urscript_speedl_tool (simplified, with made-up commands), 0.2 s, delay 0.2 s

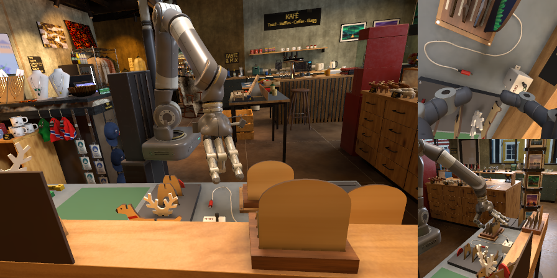R -1 307 611, -1 98 -22, 21 -21 -95, 41, tips 0 -35 160, 30 124 157, 0 29 160, -30 120 161. Base. Camera 454, -3 32 95, 100 8 0

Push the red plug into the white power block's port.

speedl(in_tool([-0.015, -0.080, 0.112, 0.25, 0.23, -0.97]), a=5)
rq_move(187)
set_thumb([0.000, 0.013, -0.026])
set_index([0.000, 0.002, -0.006])
set_middle([0.000, 0.025, 0.010])
set_ring([0.000, 0.005, -0.008])
set_base([0.000, 0.000, 0.00])
